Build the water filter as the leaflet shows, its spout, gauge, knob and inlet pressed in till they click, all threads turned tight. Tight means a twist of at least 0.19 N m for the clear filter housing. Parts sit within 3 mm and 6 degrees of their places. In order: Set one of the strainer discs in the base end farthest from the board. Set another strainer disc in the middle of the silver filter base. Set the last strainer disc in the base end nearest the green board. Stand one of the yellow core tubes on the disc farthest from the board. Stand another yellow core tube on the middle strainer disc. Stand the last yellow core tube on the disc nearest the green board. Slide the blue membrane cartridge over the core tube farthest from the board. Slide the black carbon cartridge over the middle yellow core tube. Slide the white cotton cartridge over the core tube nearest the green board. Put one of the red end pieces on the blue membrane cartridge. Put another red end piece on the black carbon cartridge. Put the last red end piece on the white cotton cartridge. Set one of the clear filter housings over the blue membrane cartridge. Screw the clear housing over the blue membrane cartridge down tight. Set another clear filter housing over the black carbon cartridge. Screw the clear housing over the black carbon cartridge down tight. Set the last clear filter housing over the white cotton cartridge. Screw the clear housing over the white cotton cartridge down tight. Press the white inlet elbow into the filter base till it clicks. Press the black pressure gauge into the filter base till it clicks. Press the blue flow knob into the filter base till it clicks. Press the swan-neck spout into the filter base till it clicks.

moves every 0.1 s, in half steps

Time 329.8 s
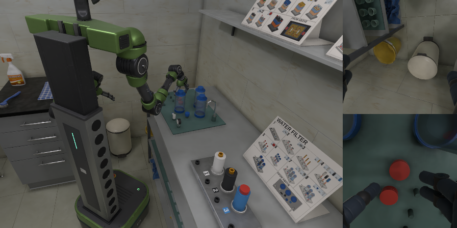C534 R526697615500600499418500443053t500465645i512534647m488534646e475673535 L378708602534590527407537494126t500575645i512426647m488426647e342674512

R498530498502500500500
R500510498
hold
hold
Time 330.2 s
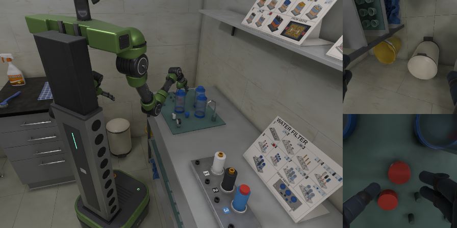C534 R526699615500600500418500443053t500465645i512534647m488534646e474674533 L378708603535590527407537494126t500575645i512426647m488426647e342674512

hold
hold
hold
R500498496
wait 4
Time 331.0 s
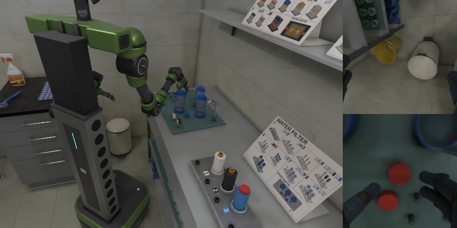C534 R526699614500600500418500443053t500465645i512534647m488534646e474674533 L378708603535590527407537494126t500575645i512426647m488426647e342674512

R498510498
R500522498
R500536498
R500542498
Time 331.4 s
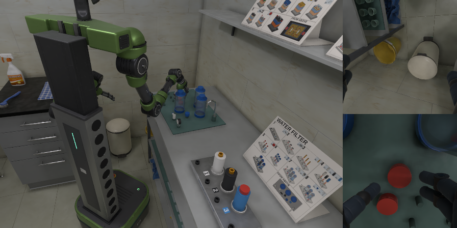C534 R526702614500600500418500443053t500465645i512534647m488534646e474675532 L378708603535590527407537494126t500575645i512426647m488426647e342674512

R500542498
R498540498
R498534498
R498526498
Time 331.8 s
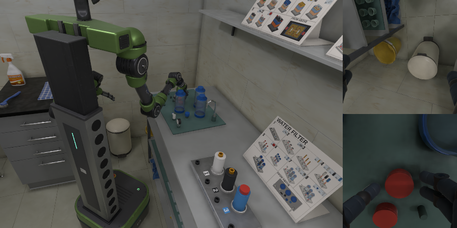C534 R526709614500600500418500443053t500465645i512534647m488534646e473675530 L378708603535590527407537494126t500575645i512426647m488426647e342674512

hold
R500508498
hold
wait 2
Rt500508500i500491500m500492500
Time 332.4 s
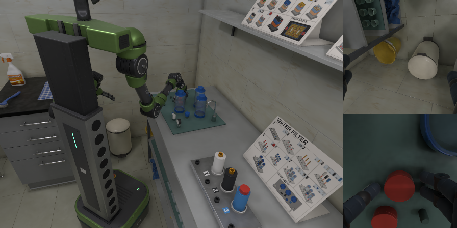C534 R526711614500600500418500443053t500465645i512534647m488534646e473676530 L378708602535590527408537494126t500575645i512426647m488426647e342674512

Rt500512500i500488500m500488500
Rt500512500i500488500m500488500
Rt500503500i500497500m500498500
Rt500507498i500494499m500495499
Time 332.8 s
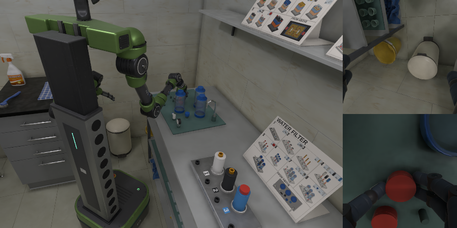C534 R526711614500600500418500443034t500475646i512526647m488525647e473676530 L378708602535590527407537494126t500575645i512426647m488426647e342674512

Rt500513496i500490497m500491497
R498500498t500515494i500487496m500488496
Rt500515495i500485496m500487496
hold
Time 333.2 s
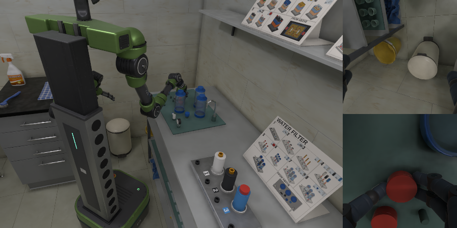C534 R526711614500600500418500443030t500477644i512525646m488524646e472676530 L378708603535590527407537494126t500575645i512426647m488426647e342674512

hold
R500480498
R500446498
R502408496
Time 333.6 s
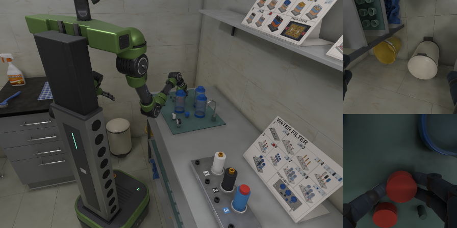C534 R526707614500600500418500443030t500477644i512525647m488523646e473675530 L378708603534590527407537494126t500575645i512426647m488426647e342674512

R502378490500502500500
R504360486500504500500
R506352480500506500500
R512352470500508500500
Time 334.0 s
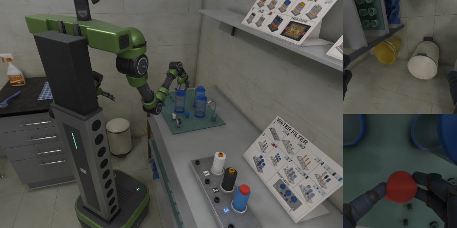C534 R527686612500600500417501445030t500477644i512525647m488523646e476673535 L378708603535590527407537494126t500575645i512426647m488426647e342674512

R518356456500512500500
R526370436498518500500
R536392412498524500500
R546422390498530502500
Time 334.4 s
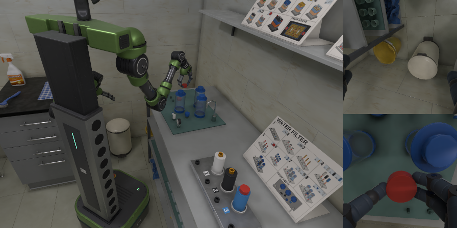C534 R530668604501600500413501451030t500477644i512525647m488523646e481669540 L378708603535590527408537494126t500575645i512426647m488426647e342674512

R552450374500534502500
R556470364500538502500
R556484358498540500500
R556490358498540500500
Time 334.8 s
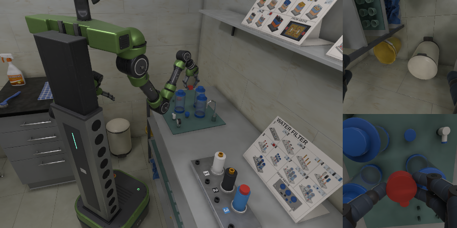C534 R539661584500600501405500469030t500477644i512525647m488523646e486670534 L378708602535590527408537494126t500575645i512426647m488426647e342674512

R554492356498540500500
R552496356498540500500
R552496356498540500500
R550500354498540500500
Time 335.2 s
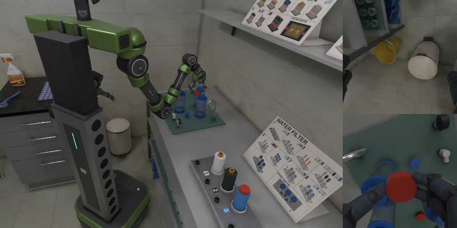C534 R549660559500600500400500493030t500477644i512525647m488523646e489672525 L378708602535590527408537494126t500575645i512426647m488426647e342674512

R548500354498540500500
R544500354498540498500
R542502354498540500500
R540502354498540500500
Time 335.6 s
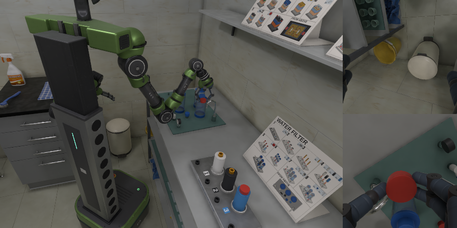C534 R556661539500600500401500512030t500477644i512525647m488523646e492673516 L378708602535590527407537494126t500575645i512426647m488426647e342674512

R538502352500540500500
R536502352500540498500
R532502350498540498500
R530502350498540498500
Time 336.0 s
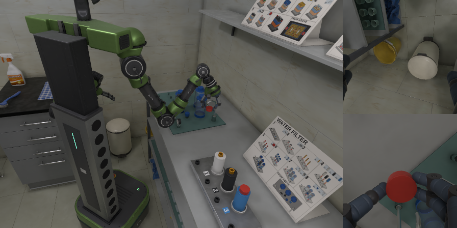C534 R563661513500600501407500536030t500477644i512525647m488523646e495674508 L378708602535590527407537494126t500575645i512426647m488426647e342674512

R528502350498540500500
R524500350498540500500
R522500350498540500500
R520502348498540500500
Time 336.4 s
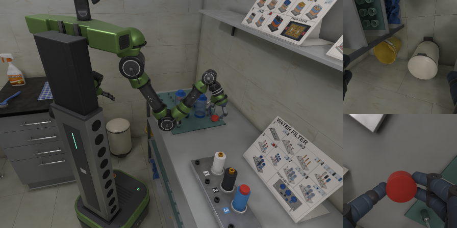C534 R567662489500600500417499555030t500477644i512525647m488523646e498673499 L378708602535590527407537494126t500575645i512426647m488426647e342674512

R518502348498540500500t500513496i500485495
R516502348498540498500
R512500348498540498500
R510500348498538498500
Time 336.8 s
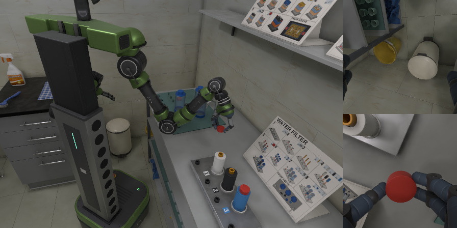C534 R570663466500600500431500572030t500477644i512524646m488523646e501671489 L378708602535590527407537494126t500575645i512426647m488426647e342674512

R510500348500538500500
R508500348500540500500
R506502348498540500500
R504502348498540500500
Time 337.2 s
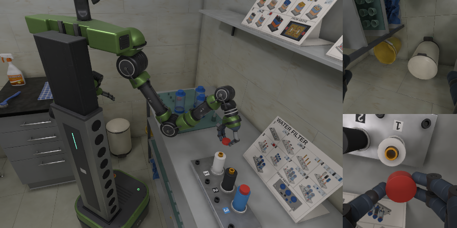C534 R572663442499600501448499585030t500477644i512524646m488523646e505667479 L378708602535590527407537494126t500575645i512426647m488426647e342674512

R504500348498540498500
R504504354498538498500
R502510362498536498500
R502522390498528500500
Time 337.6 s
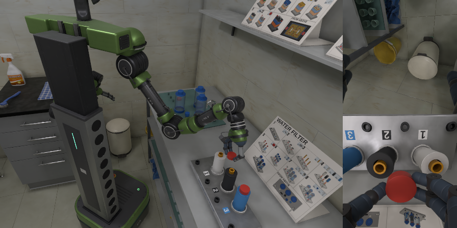C534 R573664419500600501466499594030t500477644i512524646m488523646e508662469 L378708602535590527407537494126t500575645i512426647m488426647e342674512

R500536426498518500500
R500538462498510500500
R498526484
R498512496
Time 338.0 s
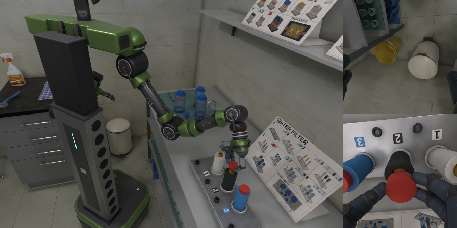C534 R573669412500600500472500596030t500477644i512524646m488523646e507661465 L378708602534590527407537494126t500575645i512426647m488426647e342674512

hold
hold
hold
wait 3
R498498504
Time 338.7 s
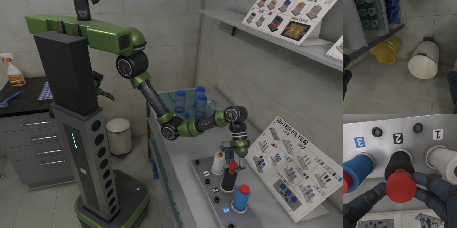C534 R573670412500600500472500596030t500477644i512524646m488523646e507662465 L378708602534590527407537494126t500575645i512426647m488426647e342674512

hold
hold
hold
hold
R496508498504500502500
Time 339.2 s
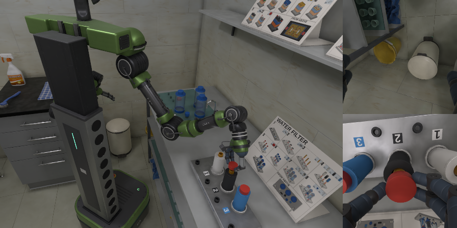C534 R573670412500600500472500596030t500477644i512524646m488523646e507662466 L378708602534590527407537494126t500575645i512426647m488426647e342674512

R496516496506500502500
R498518496506500502500
R498514498
hold
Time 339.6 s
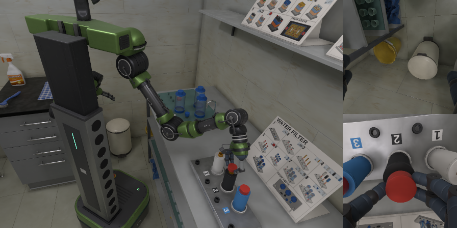C534 R573673411499600503472497596030t500477644i512524646m488523646e506662465 L378708602534590527407537494126t500575645i512426647m488426647e342674512

hold
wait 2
R500500500
R500500500502500502500
R500502500
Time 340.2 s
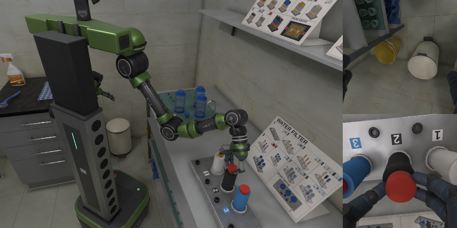C534 R573673411499600503472497596030t500477644i512524646m488523646e506662465 L378708602534590527407537494126t500575645i512426647m488426647e342674512

R498502500
R498504500
R498506500
R498510500
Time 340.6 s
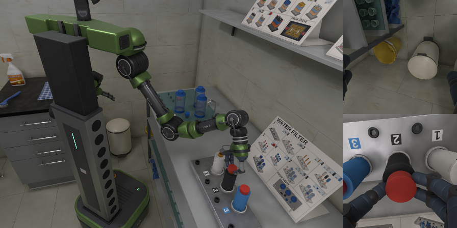C534 R573674411498600504472496596030t500477644i512524646m488523646e507662465 L378708602534590527407537494126t500575645i512426647m488426647e342674512

R498512502
R498512502
R498510502
hold
